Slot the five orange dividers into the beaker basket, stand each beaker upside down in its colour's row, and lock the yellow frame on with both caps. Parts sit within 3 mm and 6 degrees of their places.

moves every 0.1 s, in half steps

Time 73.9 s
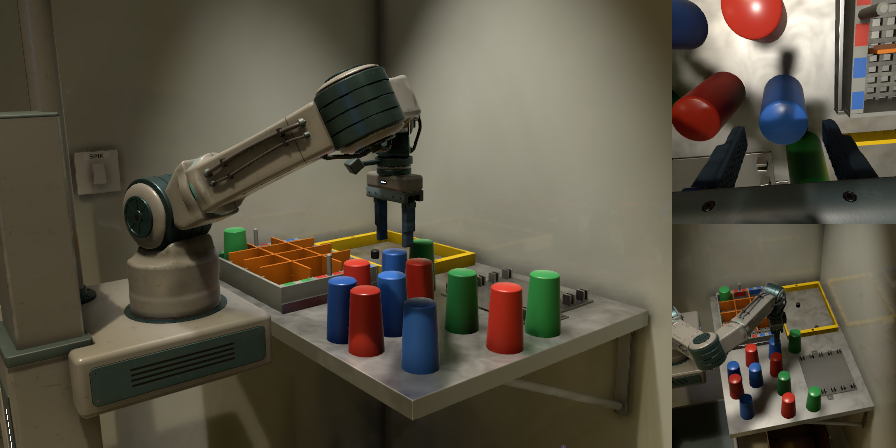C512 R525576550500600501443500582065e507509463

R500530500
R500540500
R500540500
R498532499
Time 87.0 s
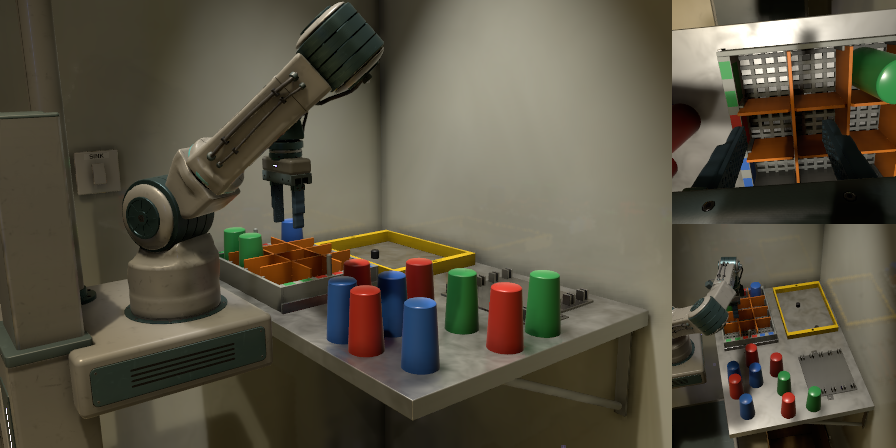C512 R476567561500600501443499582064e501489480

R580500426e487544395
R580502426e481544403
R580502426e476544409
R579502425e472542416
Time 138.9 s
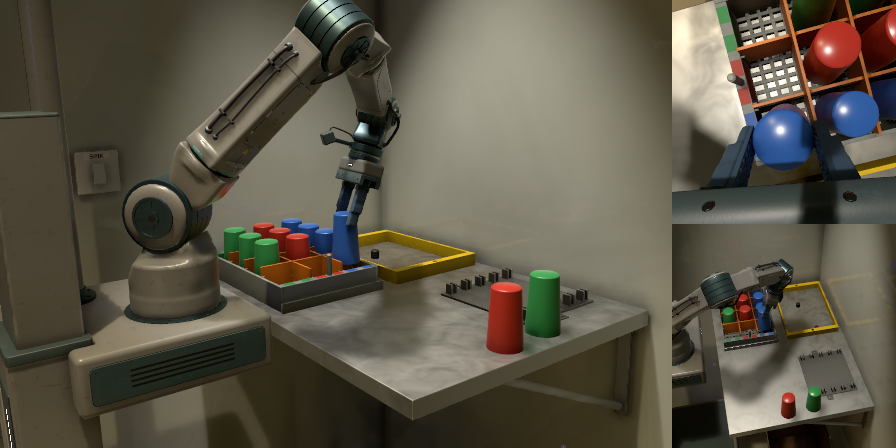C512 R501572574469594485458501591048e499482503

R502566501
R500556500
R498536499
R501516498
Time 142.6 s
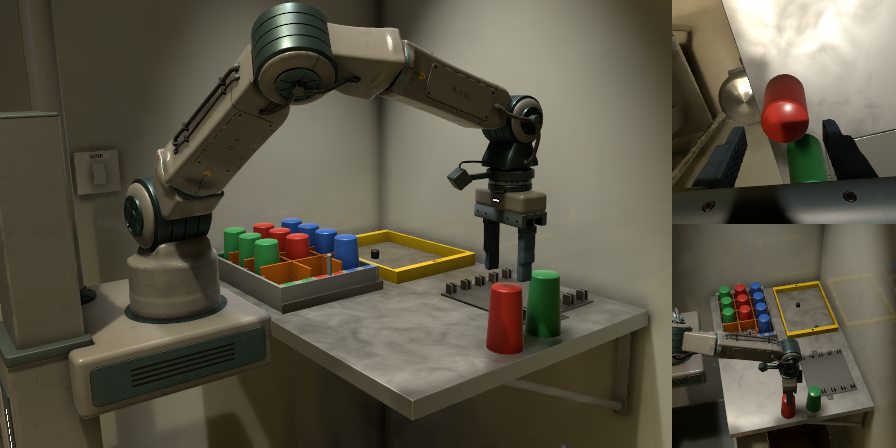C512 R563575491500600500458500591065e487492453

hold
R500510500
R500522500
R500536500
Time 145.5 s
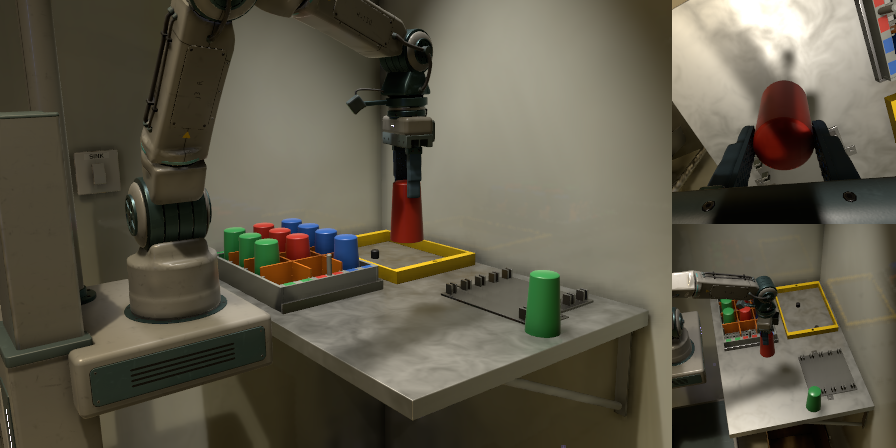C512 R526548527501600500474500597048e462465471

R419500579500514500500
R420502577502514501500
R421506575502512501500e469480542
R424510575502512501500e474484538
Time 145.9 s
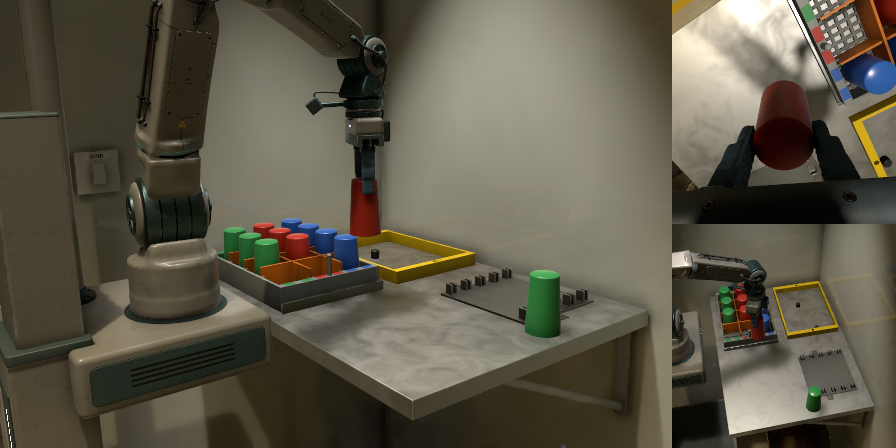C512 R509549543501600500483500599048e453459482

R427514572500512500500e477484541
R429520569500512500500e481486543
R433528564502510501500e482488547
R441540558e483488556
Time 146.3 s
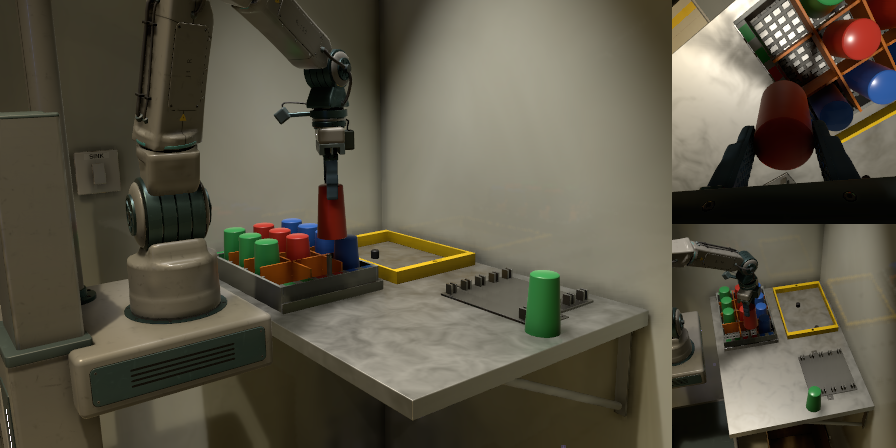C512 R494554557500600500491500600048e448456492

R450552550
R464552535
R483540517e469494565
R496528505501500498500e493498531
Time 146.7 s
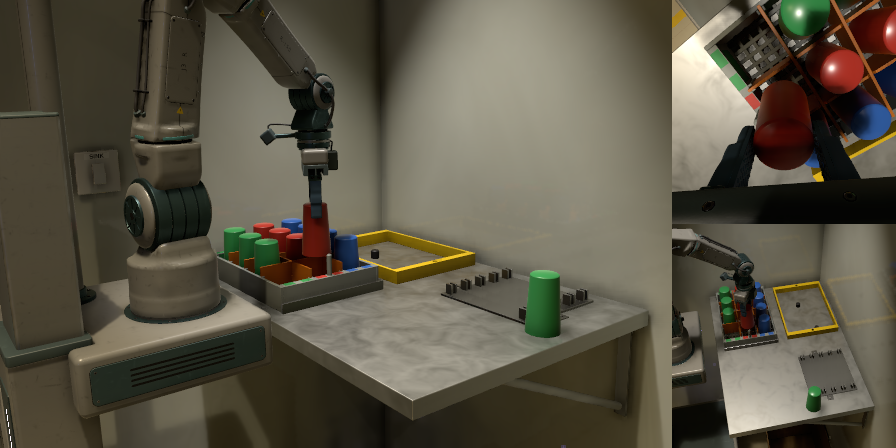C512 R488564564500600500491500600048e442454507

R500528500e526504500
R500530500
R499540502
R500556503
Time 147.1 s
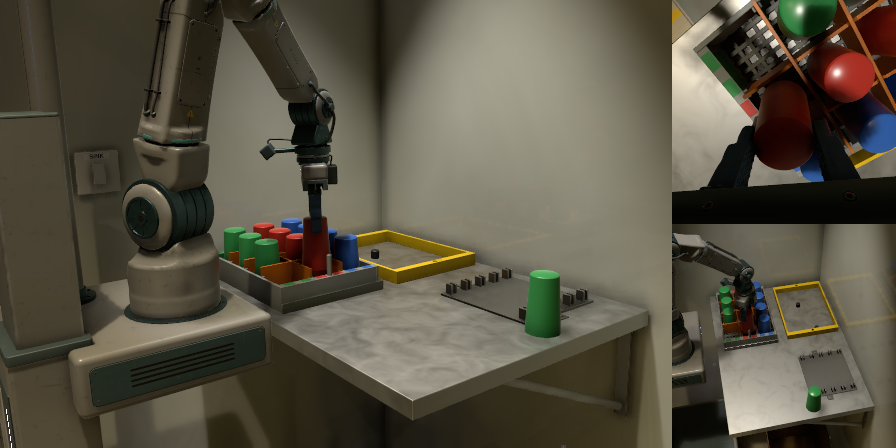C512 R487572564501600500491500600048e451455506

R500566503
R500560500
R497540500500500500500
hold
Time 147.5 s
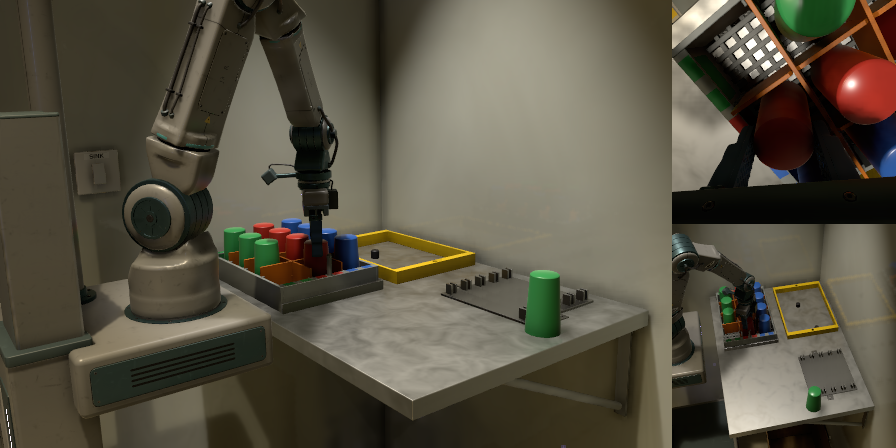C512 R487583564500600500491500600048e465459507

R500502500
hold
hold
R500500500500500500512
hold
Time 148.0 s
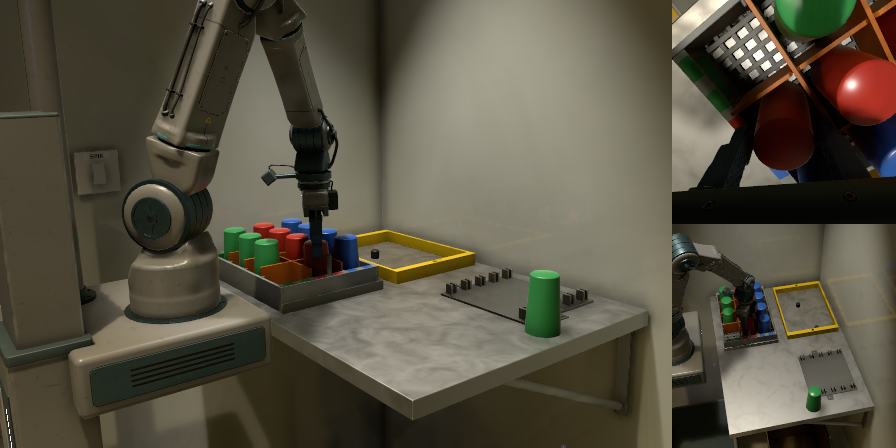C512 R487583564500600500491500600060e466460507

hold
hold
R501492498
R500474500
R505454497
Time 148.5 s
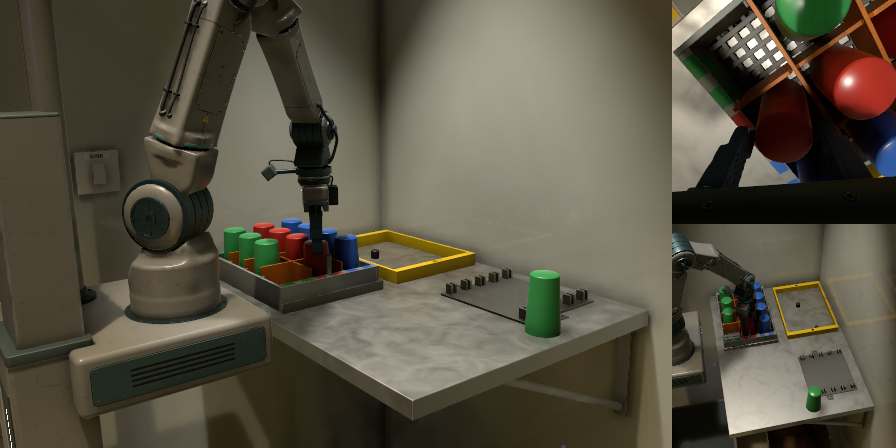C512 R487579564500600500491500600060e464459507

R517440488499498502500
R540442476500496503500
R568458460499496504500
R587474446499496504505
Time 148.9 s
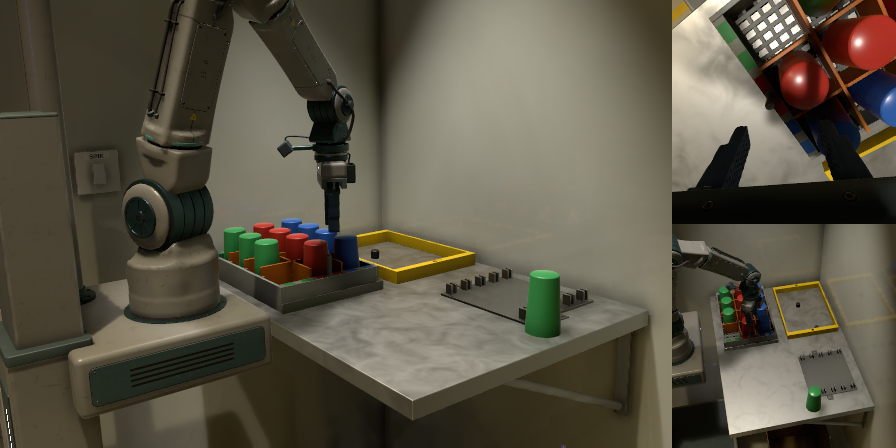C512 R498568557498600499489500599061e457457501

R595488443499496504500
R595496443499496504500
R595500443499496504500
R595502443499494504500
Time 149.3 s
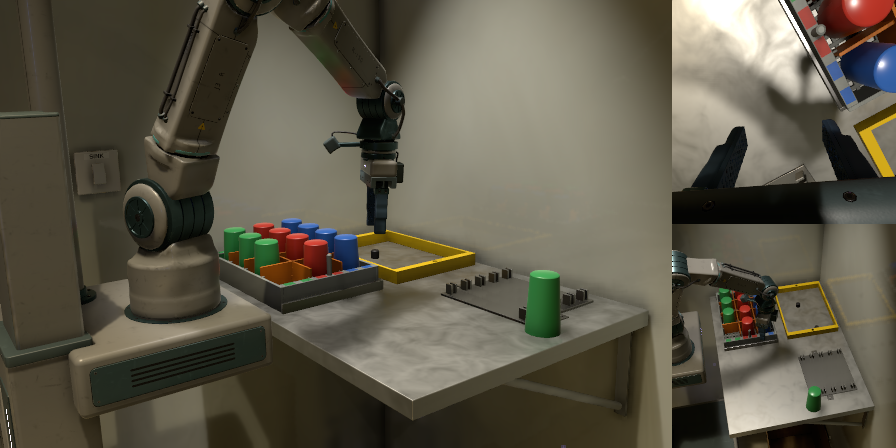C512 R519568545494600499486500599065e469462491

R595500443499494504500e556534465
R593500444499496504500
R593500444497496503500
R593500441497496503500
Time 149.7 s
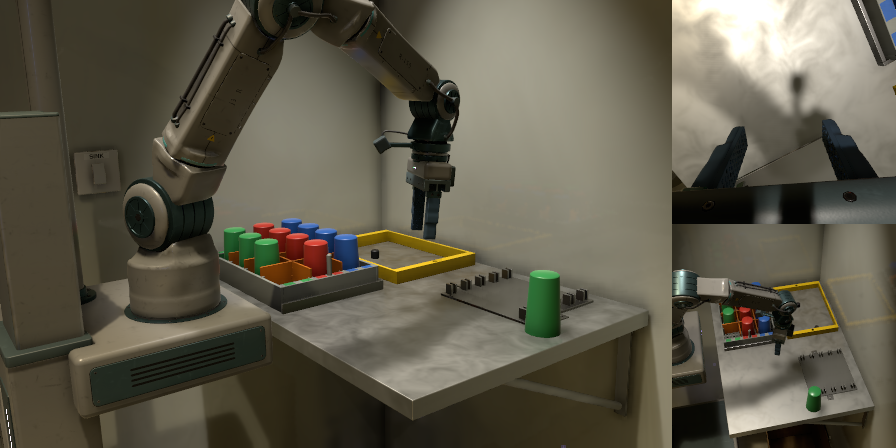C512 R539568533491600498482500598065e481470483

R593500444499496504500
R593500444499496504500
R593500444497494503500
R593500444497494503500e551550494
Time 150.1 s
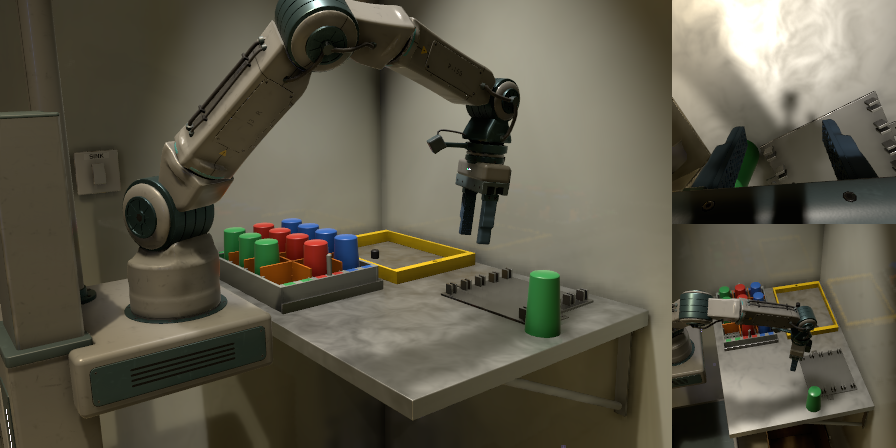C512 R559568521487599496478501598065e493481478

R593502444499496504500e553554501
R592506446500496503500
R589516446499496502500e557574499
R572524455497496503500e552576499
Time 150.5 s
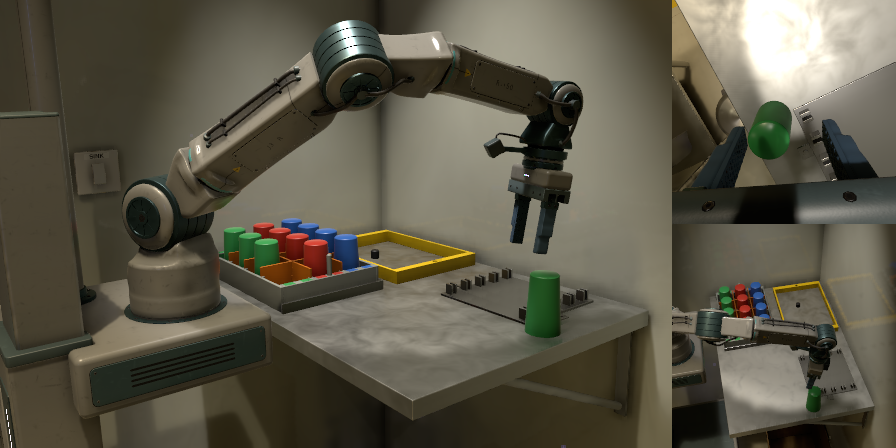C512 R578570509484599496476500597065e505495478

R544532474e537556499
R522528489500498500500
R505514497
R501504498
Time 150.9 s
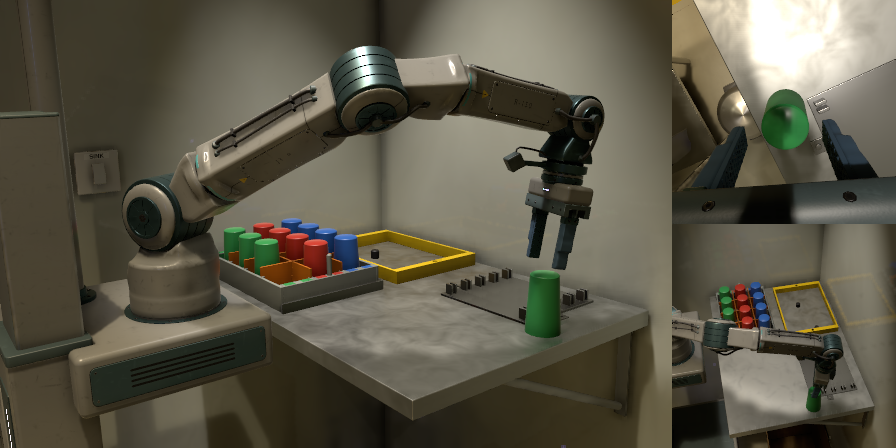C512 R582575507483598495474500597065e510503478

hold
hold
R499510502
R499522502
R500536500
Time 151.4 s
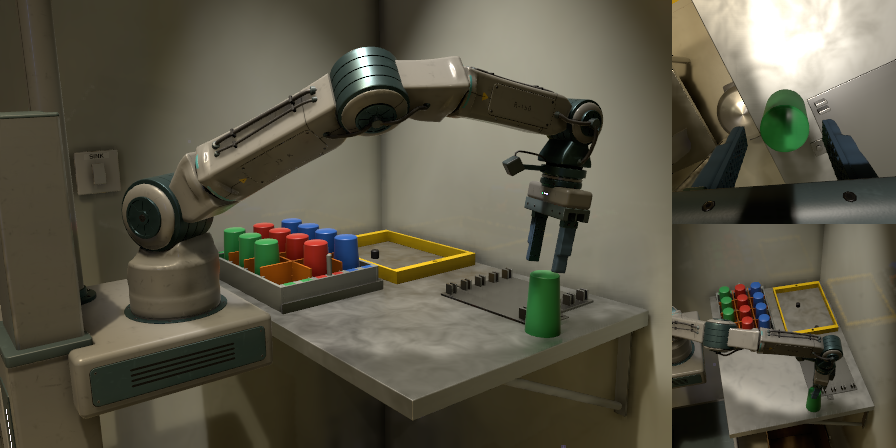C512 R582577507484599495474501597065e510504477

R500542500
R500538500
R500526500
R500512500
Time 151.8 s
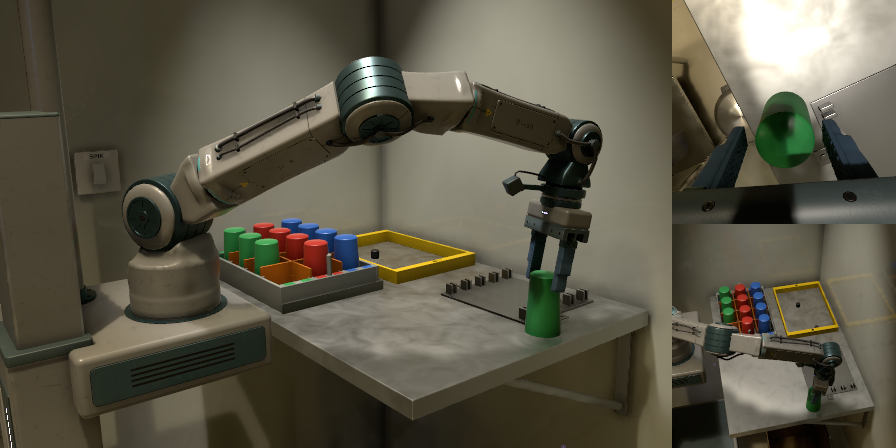C512 R582585507484599495475500597065e512507476

hold
R500500500
R500500500500500500480
hold
hold
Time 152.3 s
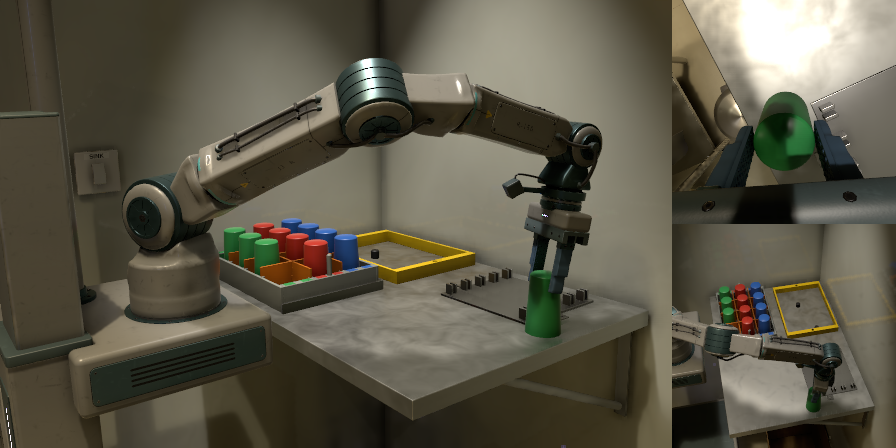C512 R582585507484599495474500597048e512508476

hold
R499496502
R499480502500500500496
R500458500
R500430500
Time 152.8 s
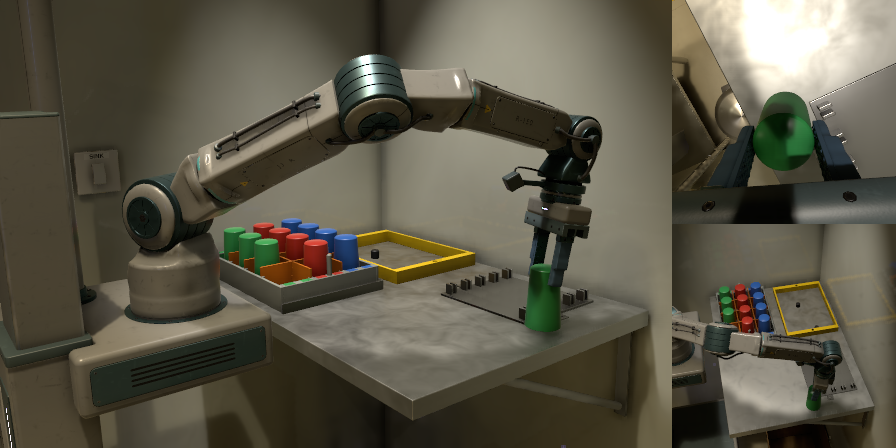C512 R582581507484599495475500597048e511506477

R496406502
R481396508
R463400517
R442416525e453432504
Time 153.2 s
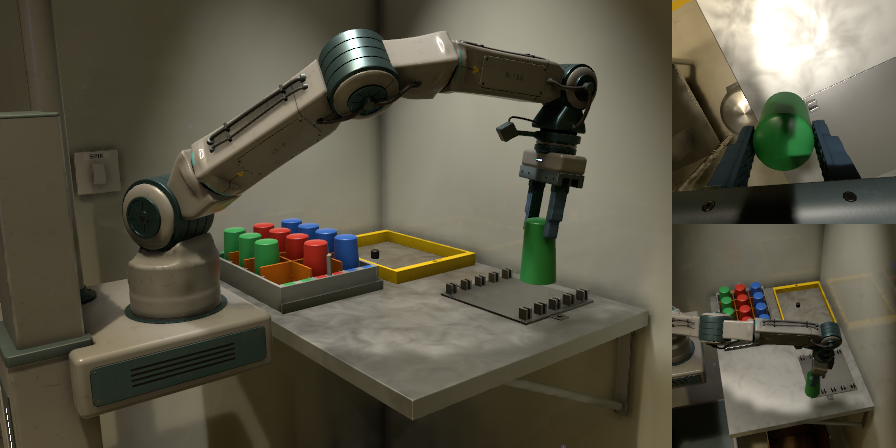C512 R579561508484599495475501597048e506496478

R422432533
R410450538
R405462539
R402474542
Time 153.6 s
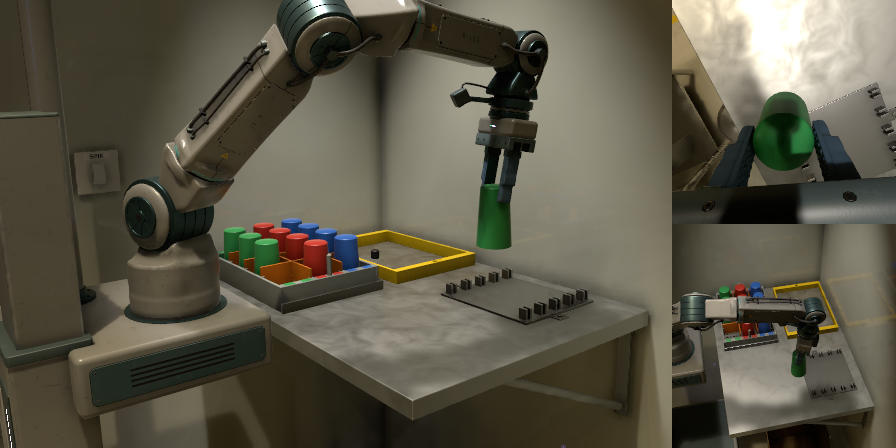C512 R561549516484599495475501597048e492481477

R398482544
R398488544
R398492544e429448518
R398496544
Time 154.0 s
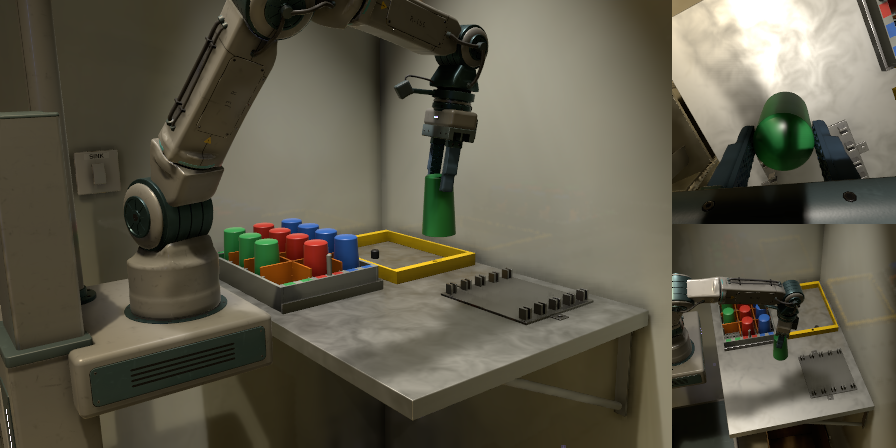C512 R539546525484599495475501597048e477469479

R397498545
R398500544
R398500544
R401502544
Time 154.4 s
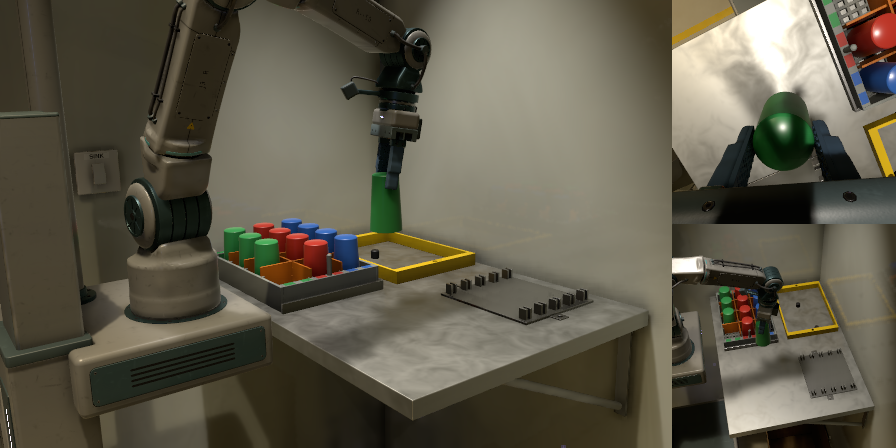C512 R517545534484599495474500597048e460460485

R402506542
R405510542
R409514540
R412518537e484502475
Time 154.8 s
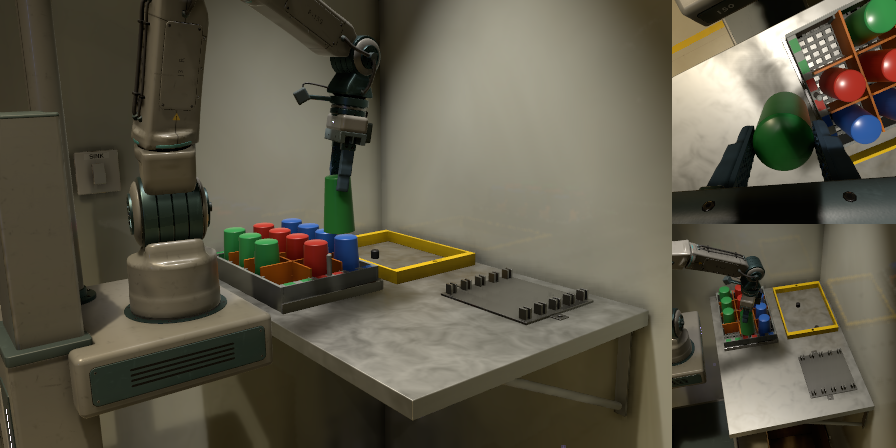C512 R497548543485599495475501597048e446455490

R414522536e497504472
R421530534e500502487
R427538534e498500506
R440550526e497496523
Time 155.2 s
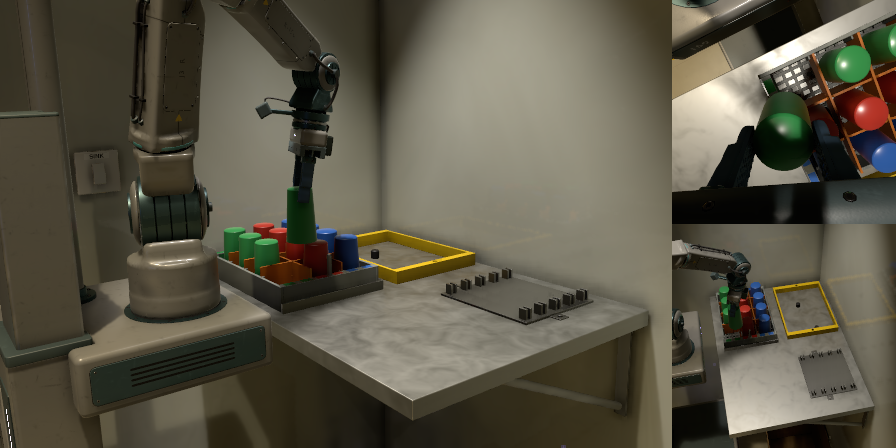C512 R479554551484599496474500597048e445456488

R454560519e495492542
R472568513e489490565
R487572507e475490592
R496572502e451496628
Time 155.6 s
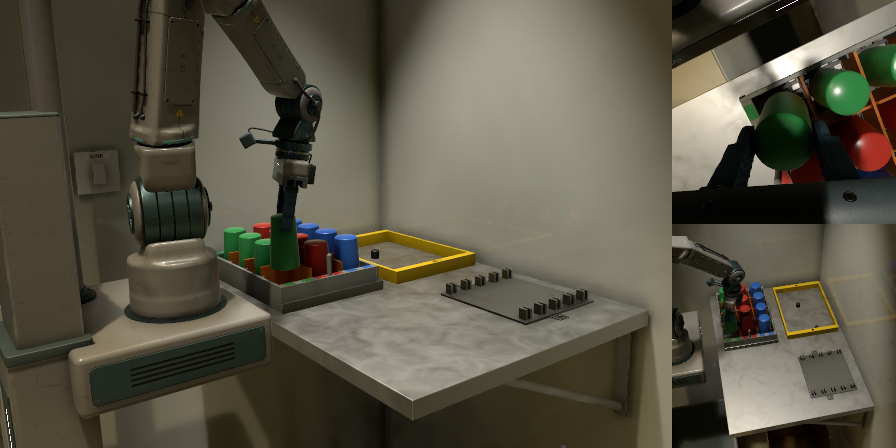C512 R472569553484599496474500597048e442453502

R500570500500500500500e436506656
R501566498e448518651
R505548504e466520606
R504526498e493512551
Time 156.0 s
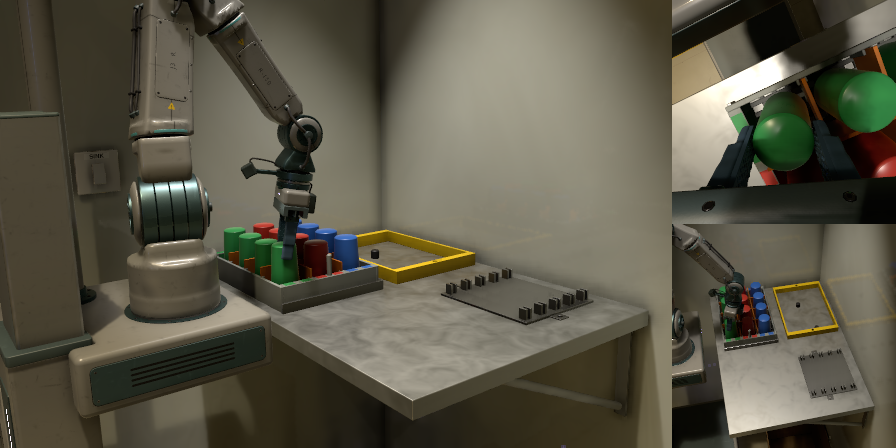C512 R472581554484599495474500597048e432456530

Re500502513
R500500500
hold
R500500500500500500512
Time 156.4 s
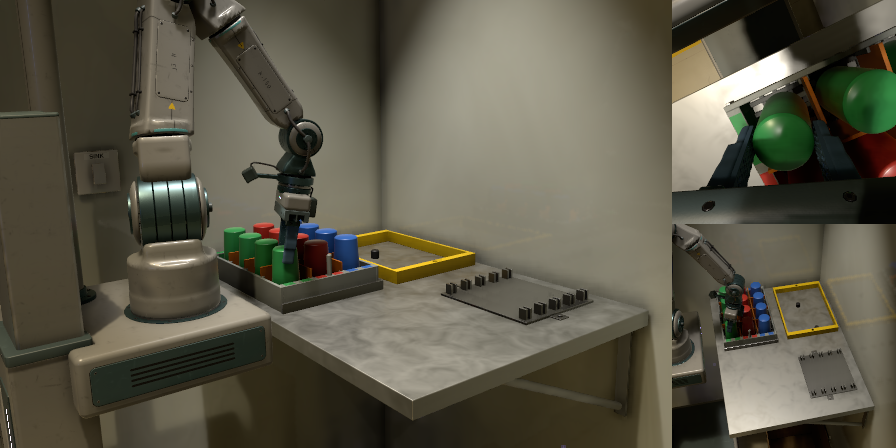C512 R472582554484599495474500597048e432456532

hold
hold
hold
R499496502
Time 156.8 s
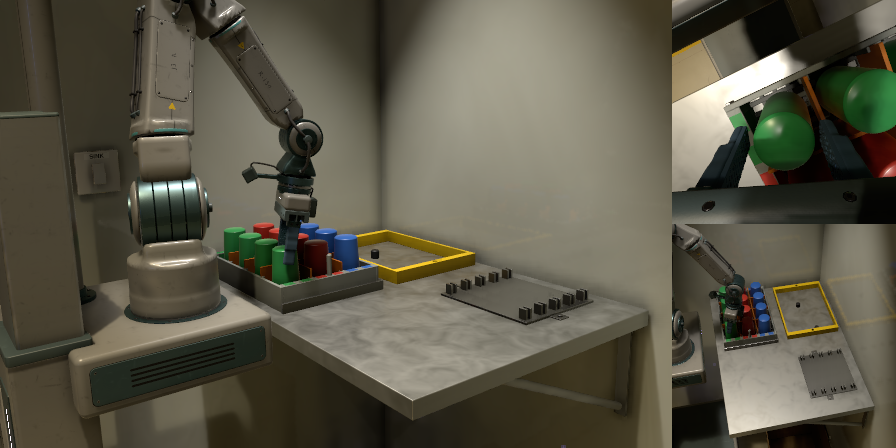C512 R472582553484599496474500597060e432456532

R500482500
R501464498
R503452500501498498500
R506448502503496497500e561490360
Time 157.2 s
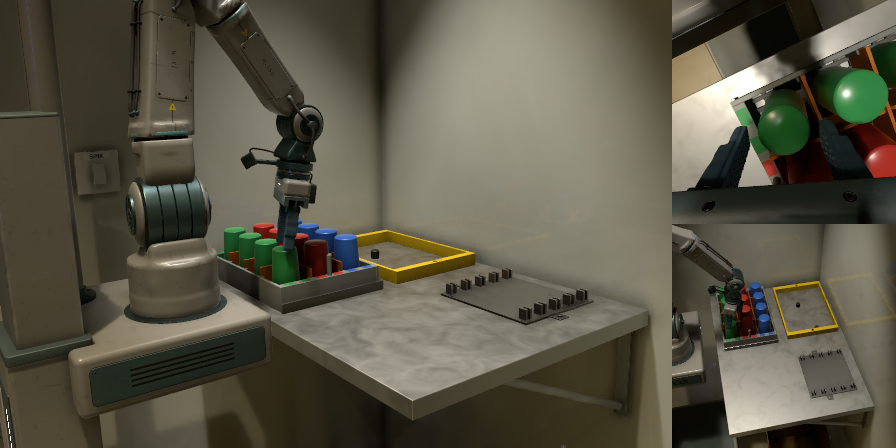C512 R473575554484599496473500596060e435454518

R510448503502494494500
R525440510503494493500
R544430522503492490500
R565432534504490488500e505500491
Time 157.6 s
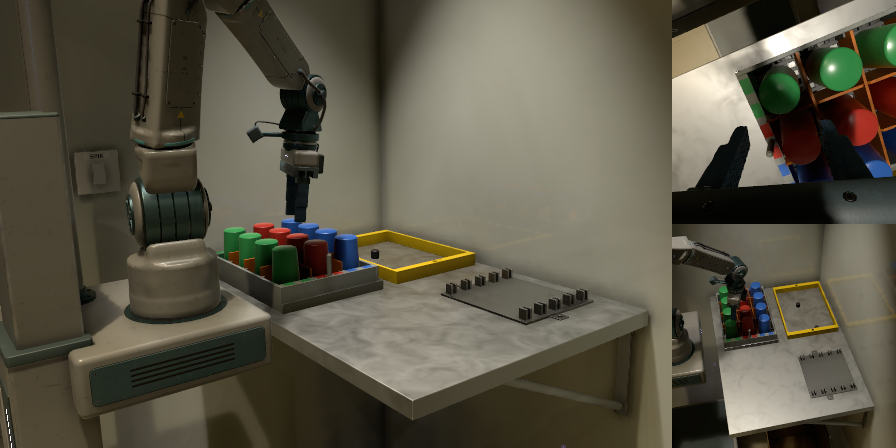C512 R480561557491600498468499595060e445454496

R581448542504488488500e492494539
R581468542505488491500e468492587
R570482538505492491500e436496628
R561488533505494491500e429506640
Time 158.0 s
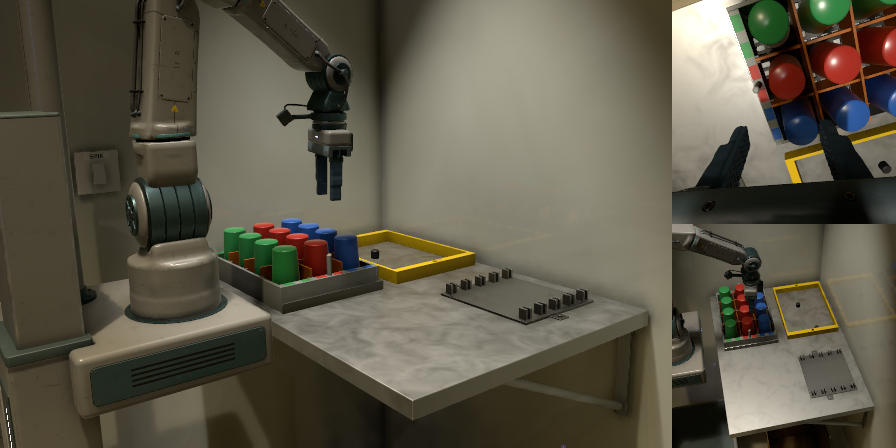C512 R496554565498600501461498592060e438453513

R562494532503494490472e457518627
R580500538503490490500e493526615
R595502545506488489500e520532606
R599504549507488488500
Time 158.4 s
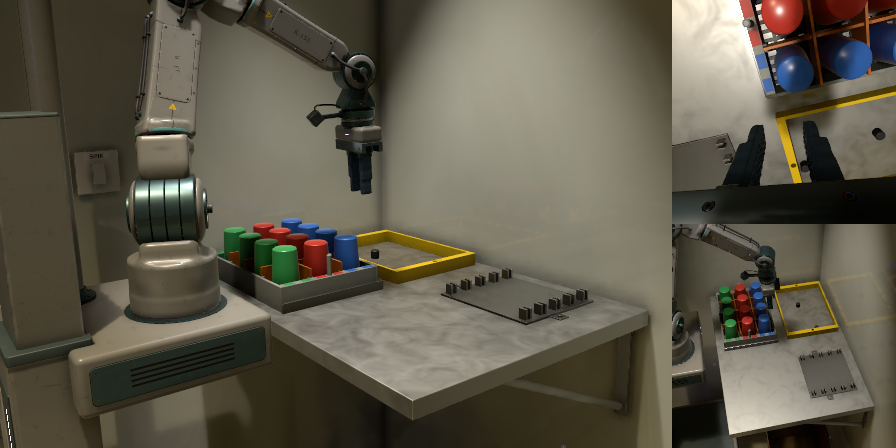C512 R513554574505600505455498589032e435459539

R598502550506488487500
R598500550506490487500
R598500550506490487500
R594500550507488488500e552538550
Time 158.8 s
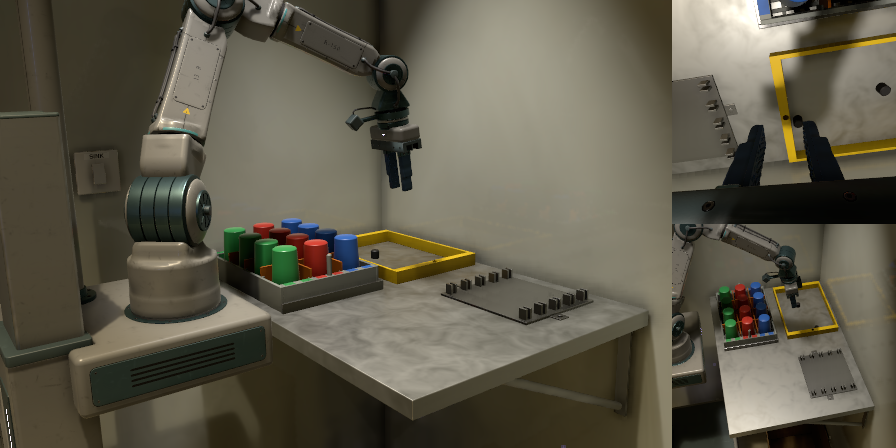C512 R534554585513599509447500585032e446467553

R586500546507490488500
R565500534505492491500
R542498521502494494500
R520496511
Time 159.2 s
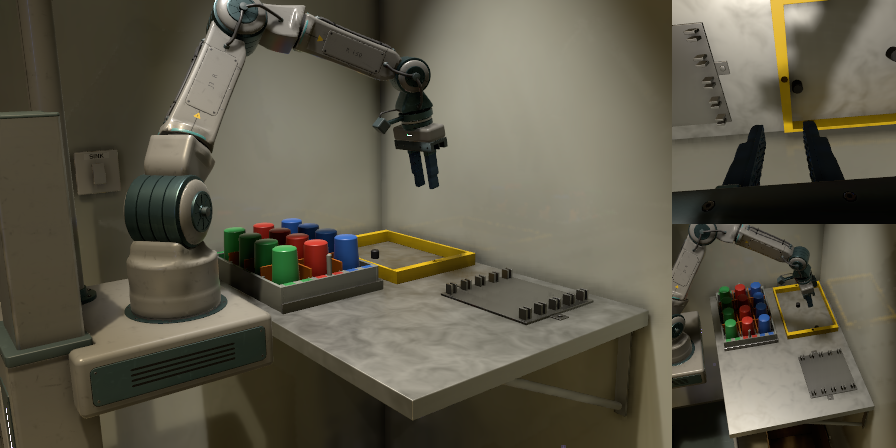C512 R546554591518598512443500582032e455473560

R505496504503500497500
hold
hold
R500500500
hold
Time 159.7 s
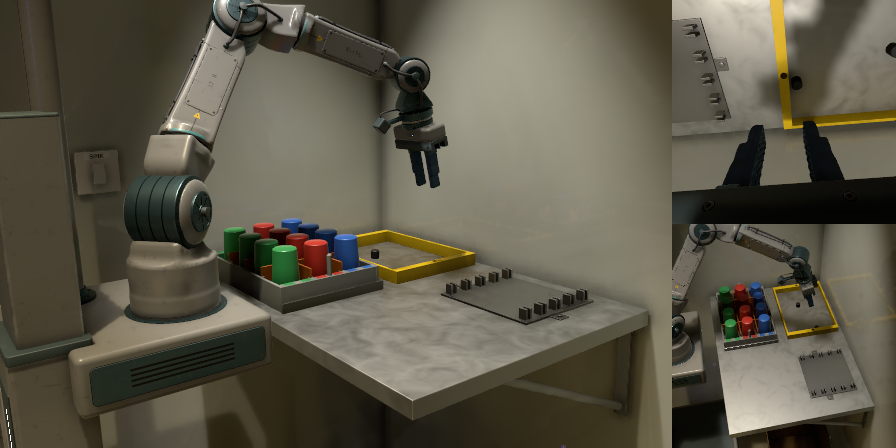C512 R546554592519597513443500582032e455473560

R500504500
R500514500e500518503
R500530500e500534503
R500544500e502544501
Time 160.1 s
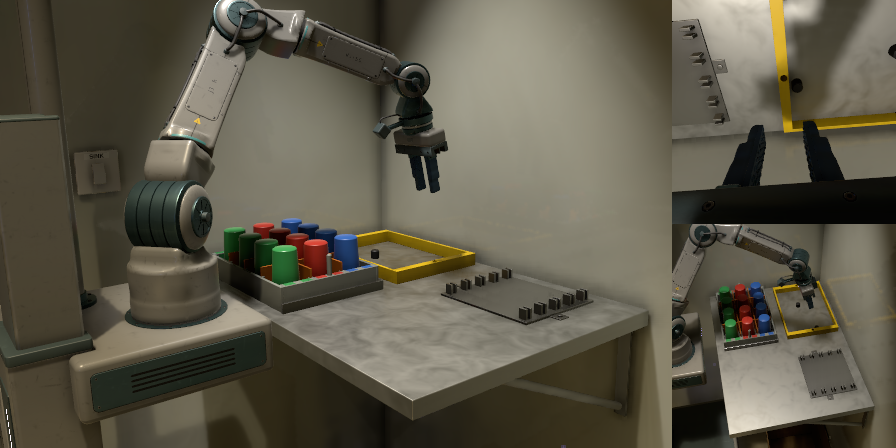C512 R546557592519597513443500582032e455476560

R500552500e503546503
R501552498e503546503
R500544500e502544501
R500542500e501542498
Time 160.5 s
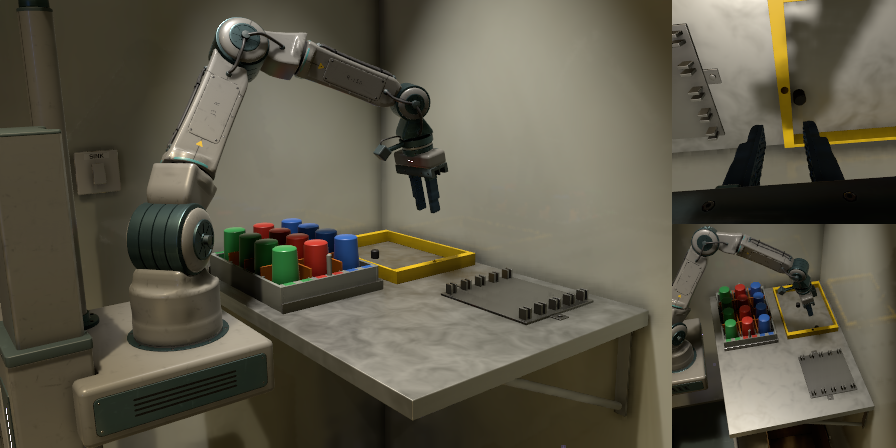C512 R546568592519597513443500582032e455486561

R500542500e501542498
R500542500e500542500
R500540500e500542500
R500538500e500542500
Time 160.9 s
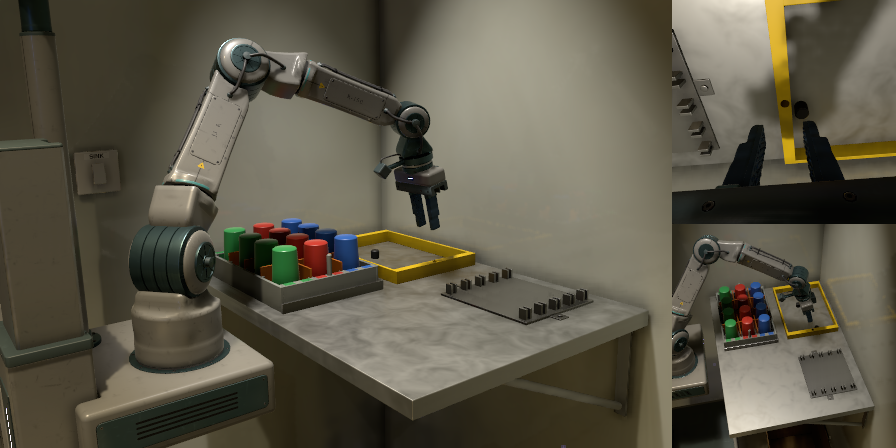C512 R546577592519597513443500582032e455495560

R500530500e498540499
R500516500e497526497
hold
hold
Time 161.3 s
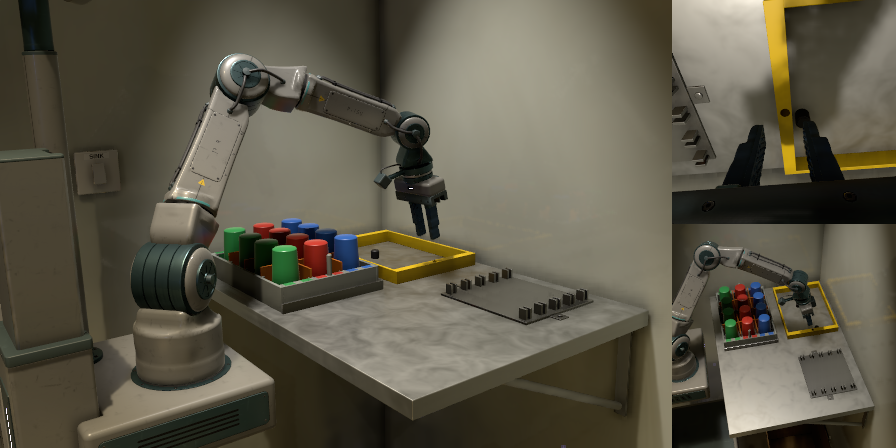C512 R546581592519597513443500582032e455501560

hold
hold
R498504499
R498520499
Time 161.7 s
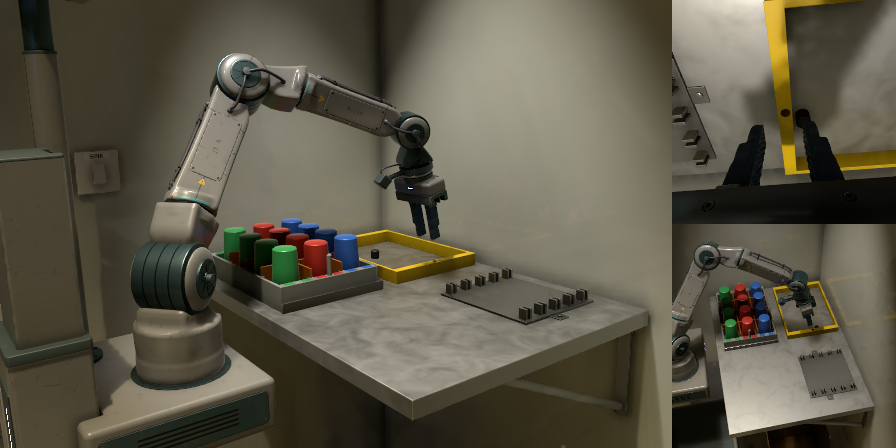C512 R546581592519597513443500582032e455501560

R498540499
R500564500
R498578499
R498568499
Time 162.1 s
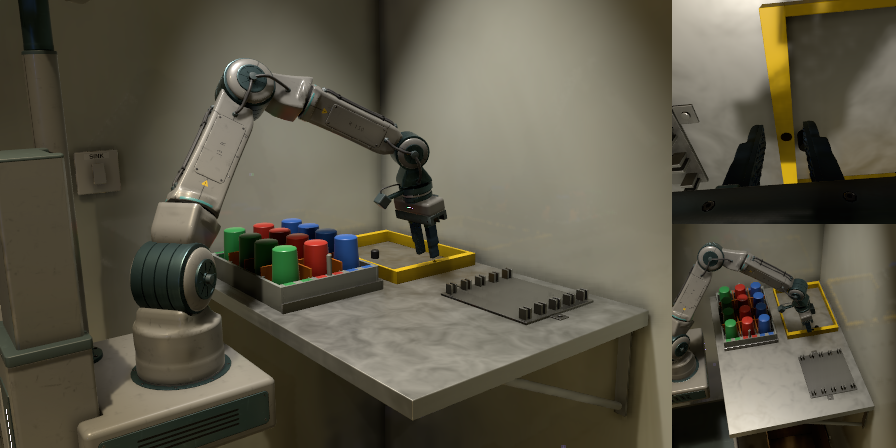C512 R546594592519597513443500582032e457503563

R500548500
R500524500
hold
hold
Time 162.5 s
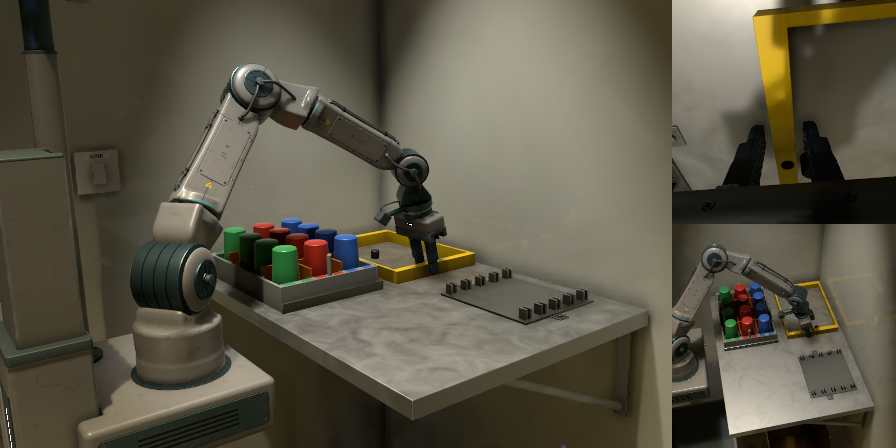C512 R546600592519597513443500582032e459505564

R500500500498500499468
R500500500
hold
hold
R501498498
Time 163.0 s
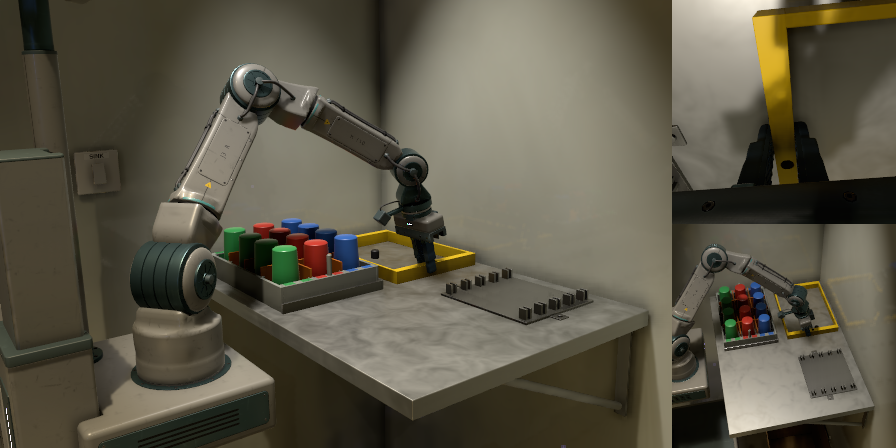C512 R546600592519597513443501582017e459505564

R500484500
R500466500
R499442502502500501500e486486489
R497420500e482478481
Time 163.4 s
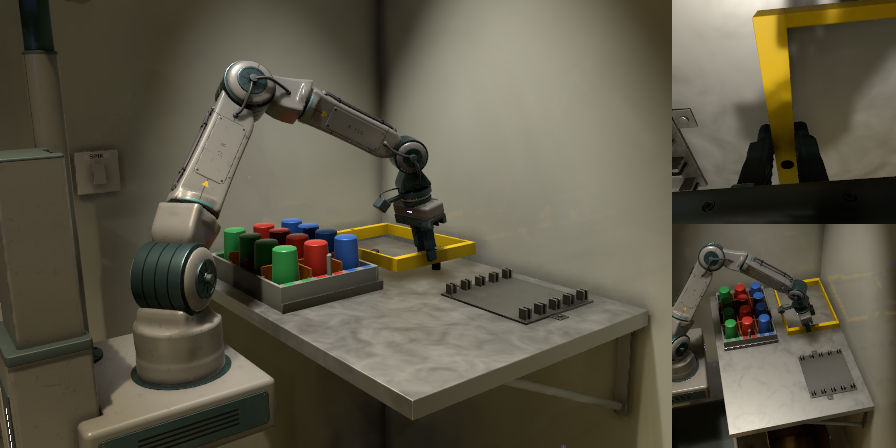C512 R546591592519597511443502582017e457504563

R491404492e477468468
R477402484e467462458
R457414471e454454445
R437434457e444448432
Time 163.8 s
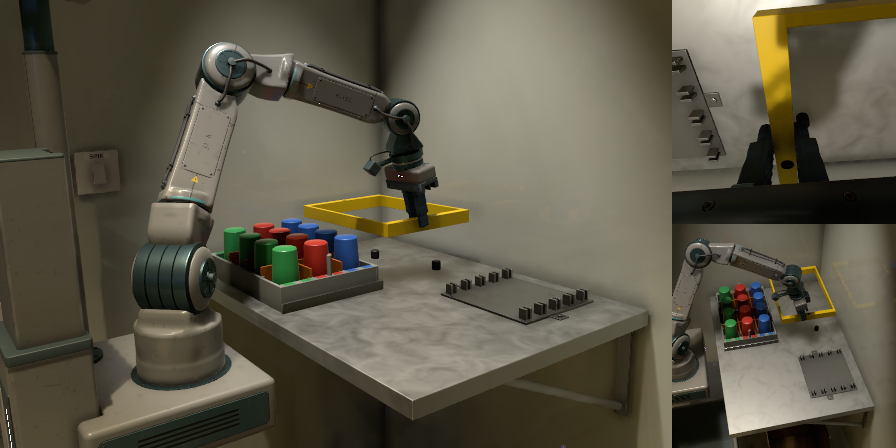C512 R539573587520597512443502582017e449496555

R422454447
R417470444
R419484445503500503500
R423494446
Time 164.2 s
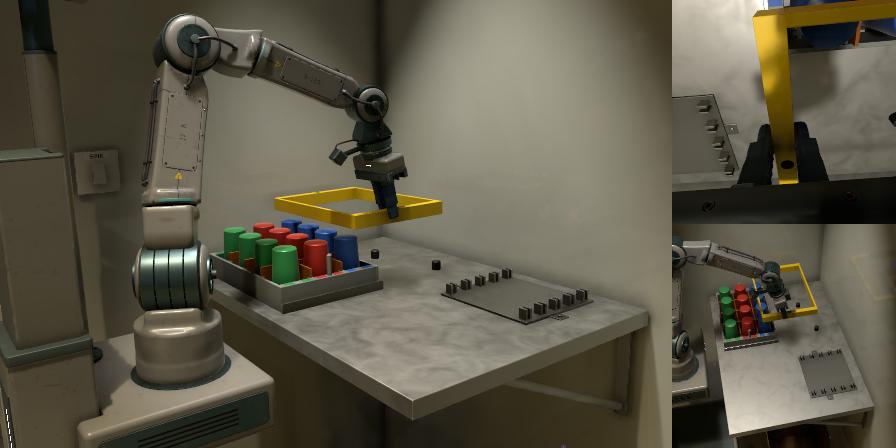C512 R523567575520597512443501582017e437485535

R428500450502500504500
R432502453e540484319
R435500456e542502329
R431494452506500502500
